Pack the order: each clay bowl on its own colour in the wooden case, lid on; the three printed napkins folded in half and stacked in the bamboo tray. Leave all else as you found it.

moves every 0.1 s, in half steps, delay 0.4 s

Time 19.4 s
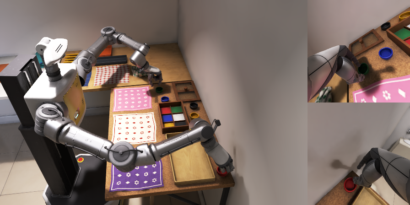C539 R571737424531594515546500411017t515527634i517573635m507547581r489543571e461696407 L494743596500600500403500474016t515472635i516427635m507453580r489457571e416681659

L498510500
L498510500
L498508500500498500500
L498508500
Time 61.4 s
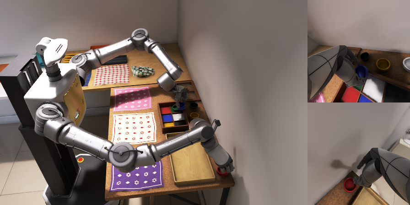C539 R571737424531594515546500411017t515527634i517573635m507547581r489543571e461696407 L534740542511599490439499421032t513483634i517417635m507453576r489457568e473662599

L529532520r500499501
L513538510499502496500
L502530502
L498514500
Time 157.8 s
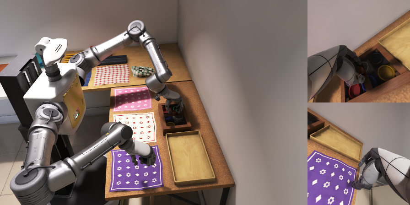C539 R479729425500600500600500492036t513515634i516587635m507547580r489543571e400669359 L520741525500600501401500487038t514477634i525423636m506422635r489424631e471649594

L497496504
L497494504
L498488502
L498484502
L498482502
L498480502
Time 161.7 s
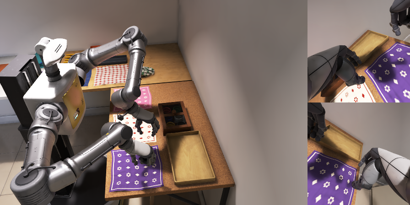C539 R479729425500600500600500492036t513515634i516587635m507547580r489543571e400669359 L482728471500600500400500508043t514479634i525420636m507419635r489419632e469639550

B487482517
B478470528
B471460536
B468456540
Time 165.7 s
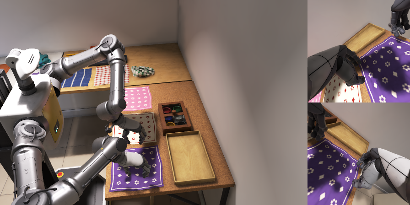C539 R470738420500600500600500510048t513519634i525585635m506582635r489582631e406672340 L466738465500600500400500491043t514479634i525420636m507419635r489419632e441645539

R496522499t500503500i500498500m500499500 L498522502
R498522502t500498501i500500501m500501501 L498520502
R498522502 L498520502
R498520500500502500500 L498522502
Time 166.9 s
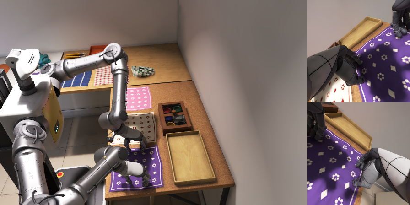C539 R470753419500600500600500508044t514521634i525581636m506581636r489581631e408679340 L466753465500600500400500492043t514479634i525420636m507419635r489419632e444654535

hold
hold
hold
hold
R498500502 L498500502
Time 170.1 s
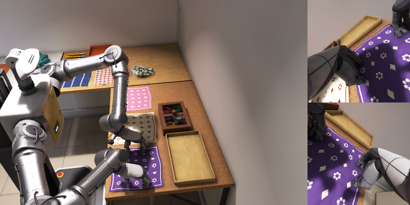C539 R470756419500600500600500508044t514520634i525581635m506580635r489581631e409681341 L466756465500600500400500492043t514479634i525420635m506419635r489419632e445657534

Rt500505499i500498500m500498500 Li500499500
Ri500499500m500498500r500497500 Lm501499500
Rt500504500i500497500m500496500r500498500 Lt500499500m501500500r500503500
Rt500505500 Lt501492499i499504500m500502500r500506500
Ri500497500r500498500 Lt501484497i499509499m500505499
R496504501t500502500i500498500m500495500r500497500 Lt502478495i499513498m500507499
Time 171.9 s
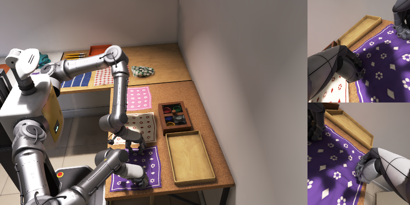C539 R470757419500600500600500508000t519551628i524562632m506564633r489567631e409681341 L466757465500600500400500492018t516465633i524431634m506429635r489431632e445657534

Rt500498501i501507502m501505502r500498500 Lt498510503i500497502m500501501r500497500
Rm501503502 L500502502
Rt500504499i501500500m501500500r500497500 L498504502
R500502502t501509498i500495499m500497499r500495500 L498506502
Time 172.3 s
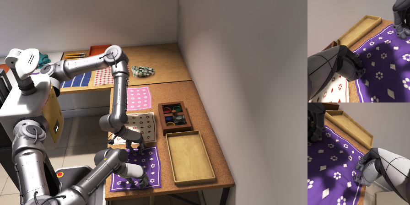C539 R469756419500600500600500508020t516532634i524568635m506569635r489571631e409681341 L466756465500600500400500492009t517457632i525434634m506431635r489434632e445657534

R500502502t501509498r500494500 Lt499504500i501497500
Rt500505499 L498504502t499505500
Rt499494501i500502500m500500501r500504500 Li501496501
R498498502500500500500i500503500 L498498502t499505501
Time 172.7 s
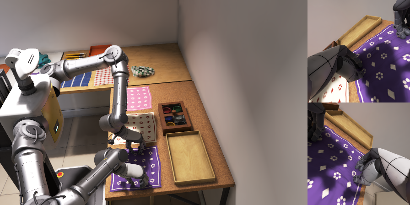C539 R469756419500600500600500508022t515532634i525569636m507570636r489569631e409681341 L466756465500600500400500492015t516464634i524434635m506432635r489431632e445657534

Rm500501500 Li500496501m501498501
Lt500502501i500497501
Lt500499500m500499500
hold
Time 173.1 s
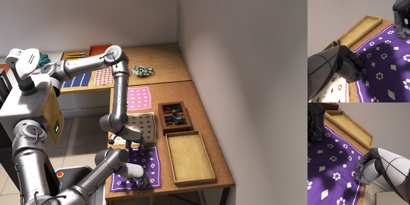C539 R470756419500600500600500508013t517538633i525567635m507568635r489565631e409681341 L466757465500600500400500492017t516466634i525433635m506432635r489431632e445657534

Lt500499500
Lt500499500
R498500502 L500502502
Li500499500
L498502502
Ri500499500 Lt500499500
hold
Rt500500501i500499501 Lt500498500m500501500r500501500
Lt501495500i500504500m500504500r500505500
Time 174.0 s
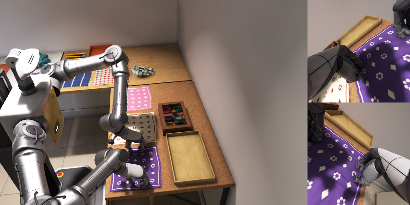C539 R470756419500600500600500508020t516533634i525569635m507569635r489569631e409681341 L466756465500600500400500492021t515468635i525431635m506431635r489431632e445657535

Lt501494500i500505500m500505500r500506500
Lt501493500i500506500m500505500r500506500
Lt501494499i500507500m500505500r500506500
Ri500500499 Lt501497499i500506500m500505500r500506500
Li500506500m500505500r500506500
Li500507500m500505500r500506500
Li500507499m500505500r500506500
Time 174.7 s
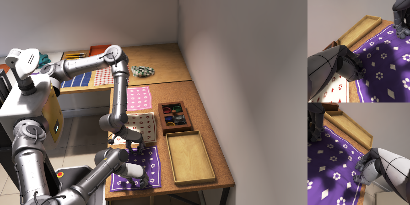C539 R470756419500600500600500508020t516533635i525568636m507569635r489569631e409681341 L466756465500600500400500492015t516467635i525435636m506436635r489437632e445657535

Li500507498m500506500
Lm500506500
Rt500499499 Lt501488497i498506498m500503498
Lt503474490i496512495m499507495
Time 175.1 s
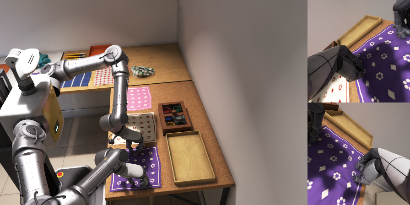C539 R470756419500600500600500508019t516533635i525568635m507569635r489569631e409681341 L466756465500600500400500492006t516464635i525442636m506442636r489444632e445657535

Lt504464483i494518491m499509494
Lt504467483i495519490
Lt504469484
Lt504469484i493521489m499508496
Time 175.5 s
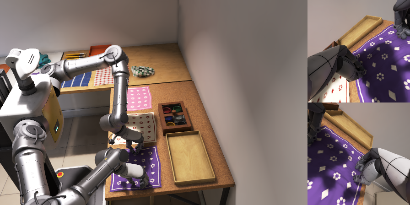C539 R470756419500600500600500508020t516533634i525568635m507569635r489569631e409681341 L467756465500600500400500492000t517461634i525449634m507447636r489448632e445657534

Lt504469484
Rt500500501 Lt503470484
Lt503471484m501504498
Lt503471484
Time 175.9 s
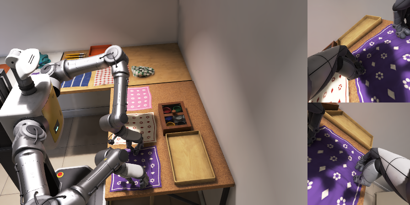C539 R470756419500600500600500508020t516532634i525568635m507569635r489569631e409681341 L466757465500600500400500492000t518454632i525448635m506450633r489448632e445657534

Lt503471484
Lt503470484
Lt503470484
Lt503470484
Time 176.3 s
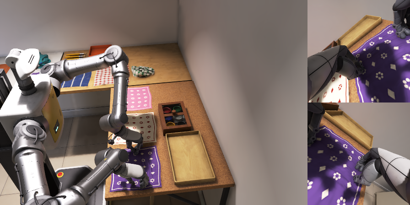C539 R470756419500600500600500508020t516533634i525568635m507569635r489569631e409681341 L466757465500600500400500492000t518453632i526447635m505455631r489450631e445657534

Lt503470484m500504498
Lt503470484
Lt503470484
Lt503470484
Rt500499500 Lt503470484
Lt503470484
Lt503470484
Lt503470484
Lt503470484
Lt503470484
Lt503470484
Lt503470483
Lt503470483
Lt503470483
Lt503470484
Lt503470484
Lt503470484
Lt503470483
Lt503470483
Lt503470483
Lt503470483
Lt503470484
Lt503470484
Lt503470484
Lt503470483
Lt503470483
Lt503470483
Lt503470483
Lt503470483
Lt503470484
Lt503470484
Lt503470483
Rt500498500 Lt503470483
Lt503470483
Lt503470483
Lt503470483
Lt503470483
Rt500499501 Lt503470484
Lt503470484
Ri500501501 Lt503470483
Lt503470483
Lt503470483
Lt503470483
Lt503470483
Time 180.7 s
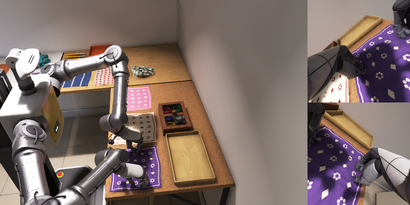C539 R470756419500600500600500508020t516533634i525568636m507569635r489569631e409681341 L466757465500600500400500492000t518452632i526447635m505455631r489449632e445657534

Ri500501499 Lt503470484
Lt503470484
Lt503470483
Lt503470483
Lt503470483
Ri500500501 Lt503470483
Lt503470483
Lt503470484
Rt500498500 Lt503470484
Lt503470483
Lt503470483
Lt503470483
Rt500499500 Lt503470483
Ri501499499 Lt503470483
Lt503470483
Lt503470483
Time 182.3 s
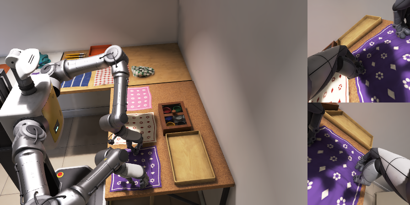C539 R470756419500600500600500508020t516532634i525568635m507569635r489569631e409681341 L466757465500600500400500492000t518452632i526447635m505456631r489449632e445657534

Lt503470484
Lt503470484
Lt503470483
Lt503470483
Lt503470483
Lt503470483
Ri499501501 Lt503470483
Lt503470483
Lt503470483
Lt503470484
Lt503470484
Lt503470483
Lt503470483
Lt503470483
Rt500500501 Lt503470483
Ri500502500 Lt503470483
Lt503470483
R500500500t500499500 Lt503470484
R500496500t500498500 Lt503470484
R500492500t499497500i500501500m500502500r500502500 Lt503470483
R498488502t499494500i500504500m500505500r500506500 Lt503470483
R498488502t499492499i500508500m500509500r500509500 Lt503470483
Rt499491499i500510500m500510500r500510500 Lt503470483
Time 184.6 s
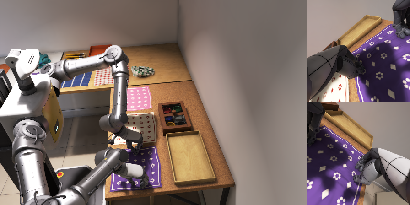C539 R470756419500600500600500508021t516533635i525570635m507569635r489569631e409681341 L466757465500600500400500492000t518452632i526447635m505456631r489449632e445657534

Rt498490499i500511500m500511500r500510500 Lt503470483
Rt498490500i500511500m500511500r500511500 Lt503470483
Rt498489500i500511500m500511500r500511500 Lt503470483
Rt498489500i500511500m500510500r500511500 Lt503470483
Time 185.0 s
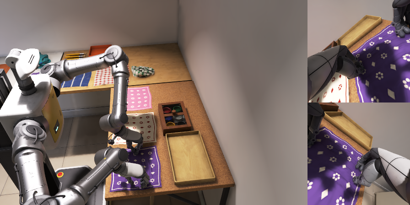C539 R470755419500600500600500508031t515527635i525574635m507574635r489575631e408680340 L466757465500600500400500492000t518452632i526447635m505456631r489449632e445657534

Rt498489500i500510500m500510500r500511500 Lt503470483
R497498504t498489500i500510500m500511500r500511500 Lt503470483
Rt498489500i500510500m500511500r500510500 Lt503470483
Rt498490500i500510500m500510500r500509500 Lt503470483
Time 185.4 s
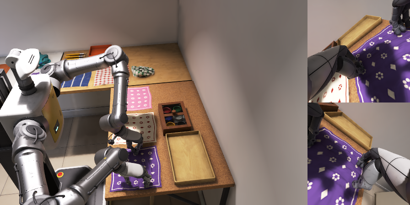C539 R470754419500600500600500508058t513514634i525588636m507589635r489589632e408680340 L466757465500600500400500492000t518452632i526447635m505456631r489449632e445657534

R500498502 Lt503470483
Lt503470483
Lt503470483
Lt503470483
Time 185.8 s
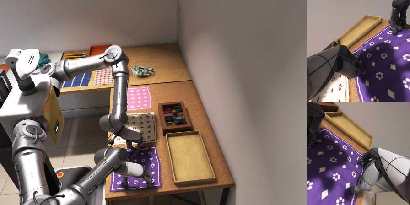C539 R470754419500600500600500508087t510499634i525602636m507602635r489603632e408680341 L466757465500600500400500492000t518452632i526447635m505456631r489449632e445657534

Lt503470483
Lt503470483
Lt503473486i493520490m501502498r500499500
L500494500t501487493i496509495m501494501r500496499
L500490500t500498500i499499500m501490503r500494500
L498488502t498509502i499493500m500486504r500492500
L497490504t498513503i500492500m500488503r500491500
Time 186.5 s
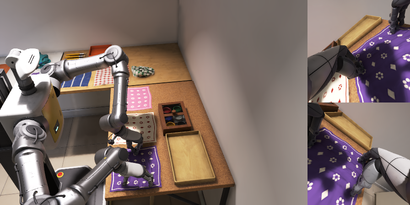C539 R470754419500600500600500508099t509493634i525609636m507608635r489609632e408680341 L466757465500600500400500492000t518452632i526447635m505456631r489449632e445657534

L498494502t497516502i500489500m500484503r500491500
Lt498513500i499489499m500485501r500490500
Lt498512500i499489499m500485501r500490500
L498498502t498511500i499489500m500487501r500489500
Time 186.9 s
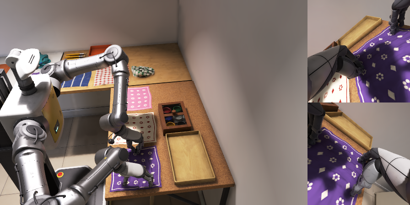C539 R470755419500600500600500508099t509493634i525609636m507608635r489609632e408680341 L466755465500600500400500492000t518451632i526442636m506450632r489442631e445656535

L496498501t498511500i500489500m500488500r500488500
Lt498511500i500489500m500489500r500487500
Lt498511500i500489500m500489500r500487500
Lt498511500i500489500m500489500r500488500
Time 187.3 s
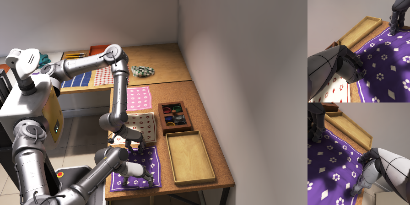C539 R470754419500600500600500508099t509493634i525609636m507608635r489609632e408680341 L466755465500600500400500492025t515470634i525429635m506429635r489430631e445656535

L496500501t498511500i500489500m500489500r500489500
Lt498511500i500490500m500489500r500489500
Lt498511500i500490500m500490500r500489500
Lt498511499i500490500m500490500r500489500
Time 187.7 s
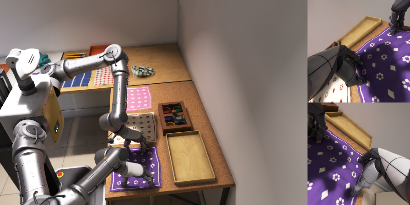C539 R470754419500600500600500508099t509493634i525609636m507608635r489609632e408680341 L466755465500600500400500492053t513484634i525414635m506414635r489414631e445656535

L496498499t499508499i500491500m500491500r500492500
hold
hold
L498500502t500501500
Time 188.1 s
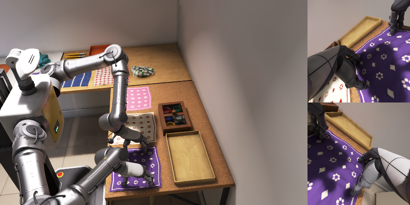C539 R470754419500600500600500508099t509493634i525609636m507608635r489609632e408680341 L466755465500600500400500492082t511498634i525400636m506400635r489399631e445656535

hold
L496500501
hold
hold
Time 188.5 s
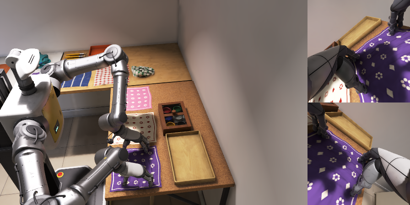C539 R470754419500600500600500508099t509493634i525609636m507608635r489609632e408680341 L466755464500600500400500492098t509506633i525391636m506391635r489391631e445656534

hold
L496498499
hold
hold
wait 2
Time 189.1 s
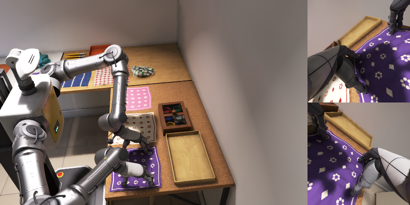C539 R470754419500600500600500508099t509493634i525609636m507608635r489609632e408680341 L465755464500600500400500492099t509506633i525391636m506391635r489391631e445656534

hold
R496498501
R492498503
R492498503
R492500503
hold
R496498501
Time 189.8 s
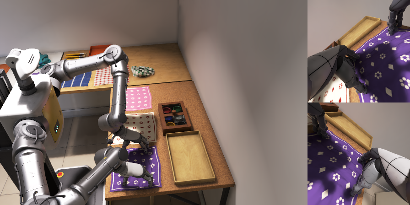C539 R470755419500600500600500508099t509493634i525609636m507608635r489609632e408680341 L465755464500600500400500492099t509506633i525391636m506391635r489391631e445656534

hold
hold
hold
R498500502 L498502502
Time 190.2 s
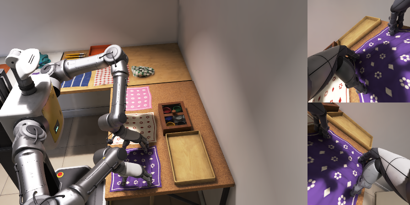C539 R468755419500600500600500508099t509493634i525609636m507608635r489609632e408680340 L465755464500600500400500492099t509506633i525391636m506391635r489391631e445656534

R498502502 L498504502
L498504502
R500500502 L498504502
R500502502
R498502502
R498502502 L498502502
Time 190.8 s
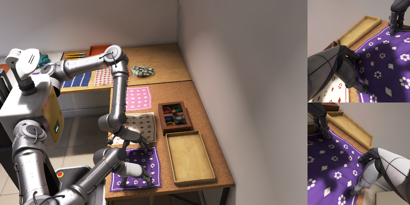C539 R468755419500600500600500508099t509493634i525609636m507608635r489609632e408680340 L465756464500600500400500492099t509506633i525391636m506391635r489391631e445656534

R498502502
R498504502 L498502502
hold
R498504502 L498504502m500501500
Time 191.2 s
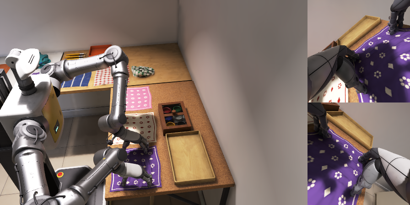C539 R469756419500600500600500508099t509493634i525609636m507608635r489609632e408680340 L465756464500600500400500492099t509506633i525391636m506391635r489391631e445657534

hold
Rm499501501
Lm500501501
L498504502
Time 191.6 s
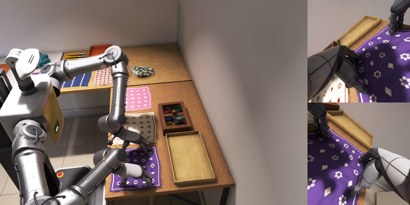C539 R468757419501600500600499508099t509493634i525609636m507608635r489609632e408681340 L465757464501600500400501492099t509506633i525391636m506391635r489391631e445657533

Rt500501499
R500504500500500502500
hold
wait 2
Rt500499501m500502501
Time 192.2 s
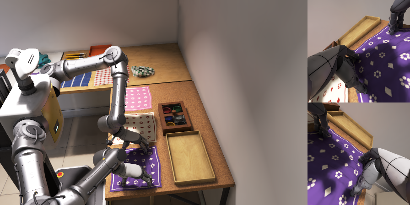C539 R468757419501600500600499508098t509494634i525609636m506608635r489609632e408681340 L465757464501600500400501492099t509506633i525391636m507391635r489391631e445657533

Lm500501501
Rm500503500
R498504502m499503500
hold
Rt500500499m499503500
hold
